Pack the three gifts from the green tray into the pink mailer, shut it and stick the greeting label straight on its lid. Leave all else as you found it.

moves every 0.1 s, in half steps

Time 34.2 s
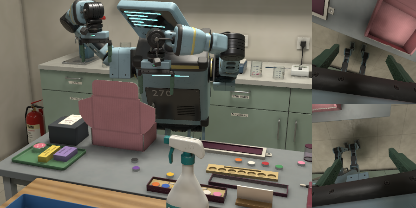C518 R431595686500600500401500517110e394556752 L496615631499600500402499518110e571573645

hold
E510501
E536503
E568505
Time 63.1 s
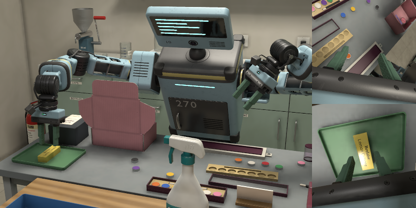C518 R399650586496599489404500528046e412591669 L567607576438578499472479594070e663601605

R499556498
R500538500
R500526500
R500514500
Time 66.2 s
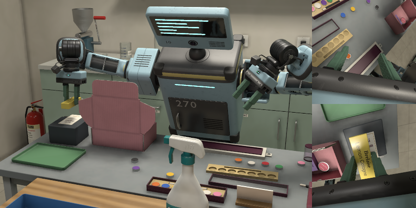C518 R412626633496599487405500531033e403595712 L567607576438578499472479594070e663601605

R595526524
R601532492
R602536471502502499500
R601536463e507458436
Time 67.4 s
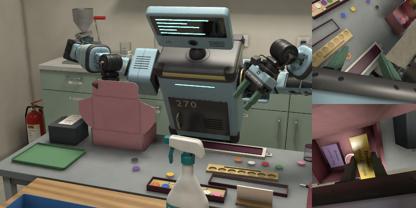C518 R451641627496599488405500532033e407584695 L567607576438578499472479594070e663601605

R502580495
R501586497
R499572498e494528487
R500550500
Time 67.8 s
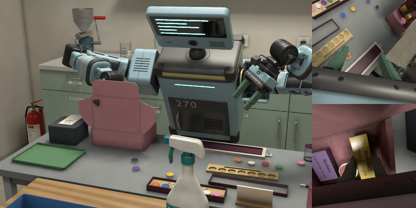C518 R451657626496599488405500532033e406589692 L567608576438578499472479594070e663601605

R500532500
R500516500
R500506500500500500510
R500500500500500500507
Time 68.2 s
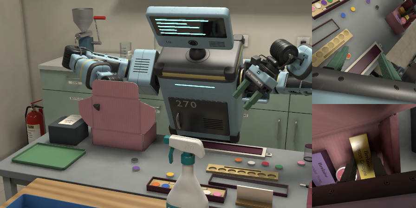C518 R451660626496599488405500532040e405591691 L567607576438578499472479594070e663601605

hold
hold
R500492500
R500454500
R501410502500500500520
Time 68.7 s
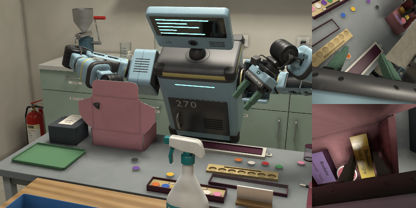C518 R451657626496599488405500532040e405589692 L567607576438578499472479594070e663601605

R503388503e508466518
R505388507e509468514
R505392515e510468516
R508400523
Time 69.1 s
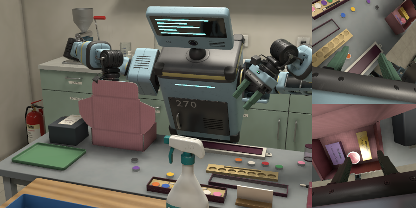C518 R452633628496599488405500533060e407582696 L567607576438578499472479594070e663601605

R506438517
R502478506
hold
hold
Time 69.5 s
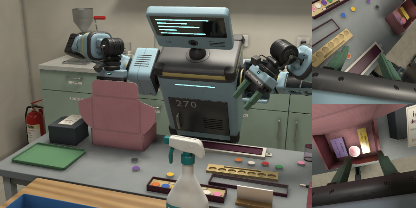C518 R452625630496599488405500532060e408579697 L567608576438578499472479594070e663601605

hold
hold
R500500500 B498498500
B494493500
B487487499
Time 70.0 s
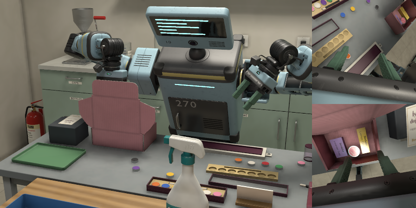C518 R452625631496599488405500532060e408579698 L567608577438578499472479594070e663601606

B481481499
B475475499
B471470499
B467467498
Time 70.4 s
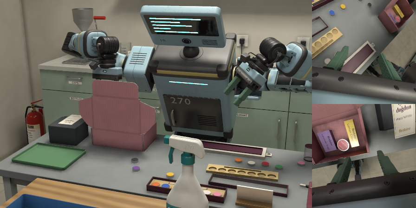C518 R445625644496599488406500533060e401579712 L560608590438578499473479594070e656601619

B466466498
B466466499
B467467499
B470470499
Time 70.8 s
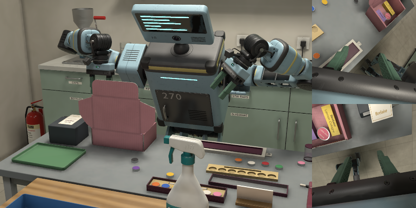C518 R436625663496599488406500533060e392579731 L550607609438578500473479594070e647601637

B474474499
B479479499
B485485499
B492492499
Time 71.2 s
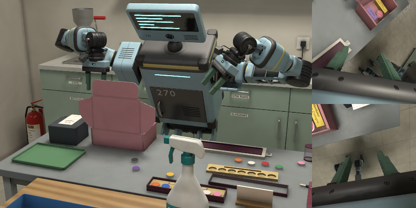C518 R430625676496599488406500533060e387579744 L544607622438578500473479594070e640601649

hold
hold
hold
hold
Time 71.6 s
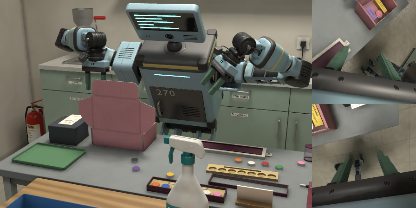C518 R430625676496599488406500534060e386579744 L544608621438578500473479594070e640601649

hold
R485498471492476496480 L463506479496510499470
R473496442483454493500 L427512456491520499500
R465498427480444492500 L409516448489524498500
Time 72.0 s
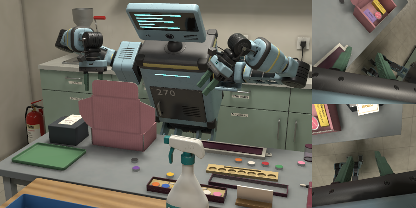C518 R427624671501598482402504517042e385581745 L537608617438578502480482596049e633600643

R466496429478444493500 L411514449489522498500
R470494434478444493500 L416512450487522500500e417492451
R472492434478444491500e493524486 L414512450487522500500e412490457
R474494433478444491500e496522478 L413514448487522498500e409492459
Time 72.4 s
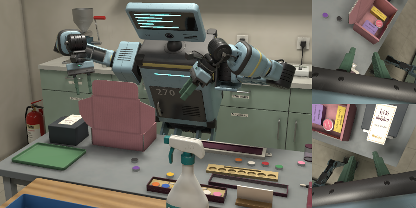C518 R420623656517594471404509475040e384586742 L518611607439579506497491600040e615599632

R474494435478444493500e500516470 L413516448489522498500e404496464
R483488436478442493500e503510461 L413512448489522500500e399496473
R491486435478444493500e506508451 L419510453489522500500e400496483
R500482423478448493500e514502433 L449508472491514499500
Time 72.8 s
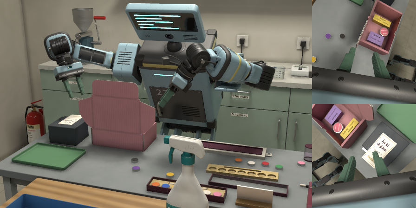C518 R416621642536588468423508437040e384588734 L499614596442581510514498599040e593598626

R510476411481450494500e526500412 L483502489
R528470407483454495500e538496399
R538468412483460495500
R527480446489476498500
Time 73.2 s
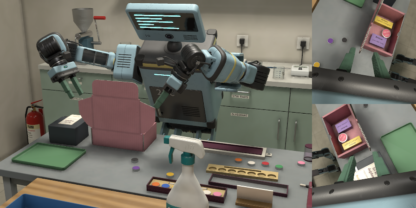C518 R421615623550582471449501414040e392588713 L497614594442581509516500599040e591598626

R508494482
hold
hold
hold
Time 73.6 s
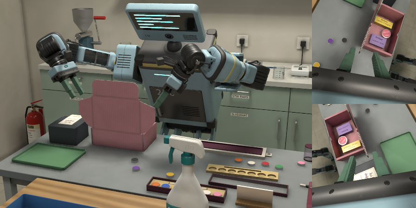C518 R422614620551581472452500412040e393587711 L497614595442581509516500599040e591598626

hold
R499500498 L501500497
L501500497
R499500498
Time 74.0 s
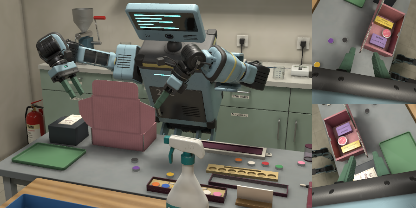C518 R422614620551581471451500413040e393587711 L497614594442581509516500599040e591598626

hold
hold
hold
R516522490 L477518502
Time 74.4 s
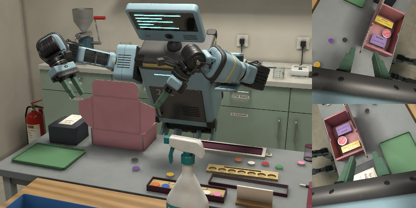C518 R422615620551581471451500413040e394587710 L497614594442581509516500599040e591598626

R531544480501500497484 L457534505501500502484
R534552477 L455544506
R527542482500502500479 L465542504500498500476
R520526491498516501500 L481528505500484500500
